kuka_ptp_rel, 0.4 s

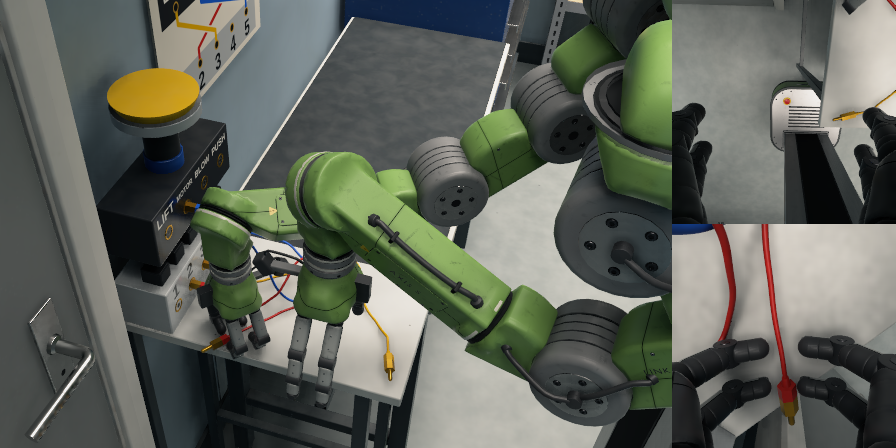R joints -27 25 16 49 144 111 33, 540 37 -3, 0 0 -100, -74 67 0, 21, tips 18 -18 131, 18 18 130, -18 18 130, -18 -19 130. L joints -9 -57 95 78 111 159 -150, 357 152 187, 0 0 -100, 0 -100 0, 126, tips 18 74 147, 18 -74 147, -18 -74 147, -18 74 147. Torso joints 749. Base. Camera 185 722 932, 21 -71 -67, -95 -30 3

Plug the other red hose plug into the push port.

R: PTP_REL {A1 -0.07, A2 1.10, A3 -1.14, A4 -1.07, A5 0.78, A6 -1.53, A7 0.85}
R: GRIP(21.6)
R: SET_middle({middle_x 0.0, middle_y 1.1, middle_z 0.6})
R: SET_ring({ring_x 0.0, ring_y 0.4, ring_z 1.1})
L: PTP_REL {A1 0.04, A2 0.12, A3 -0.03, A4 -0.11, A5 0.03, A6 -0.02, A7 -0.02}
